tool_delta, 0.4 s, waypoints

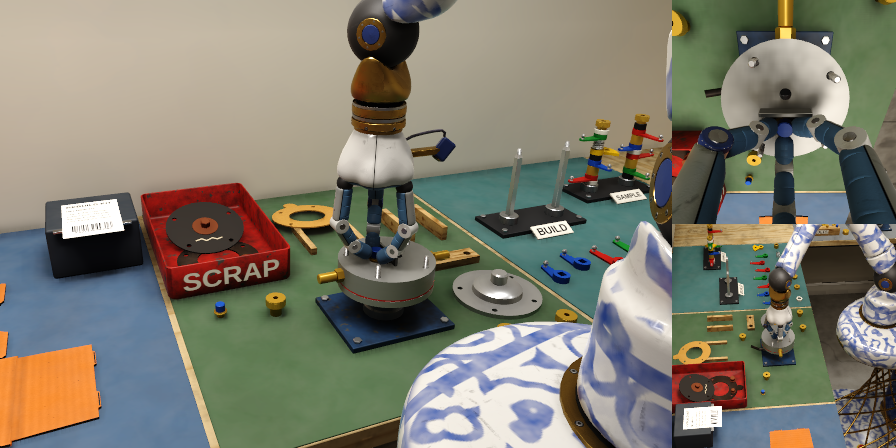R 53 329 644, 1 100 -1, -11 0 -99, 10, tips 0 -15 147, 14 8 146, -7 4 143. Base. Camera 429, 1 42 91, 100 -3 0

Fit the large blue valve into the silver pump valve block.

R500500502500500500490t500504498i495494497m501500500 B500500500
